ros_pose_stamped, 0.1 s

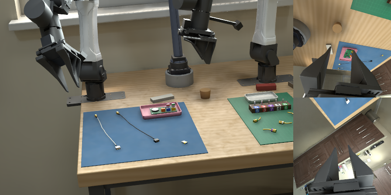R 402 -348 975, 68 16 -71, 15 92 35, 30. L 177 60 941, 6 -23 -97, 100 3 5, 54. Camera 1590 -248 1398, -93 7 -37, 11 99 -7
right_pose: {position: {x: 0.4025, y: -0.3480, z: 0.9751}, orientation: {x: 0.136, y: 0.916, z: 0.142, w: 0.350}}
right_gripper: {position: 0.0296}
left_pose: {position: {x: 0.1767, y: 0.0603, z: 0.9406}, orientation: {x: 0.693, y: 0.711, z: -0.063, w: 0.101}}
left_gripper: {position: 0.0544}

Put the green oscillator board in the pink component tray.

finished: true
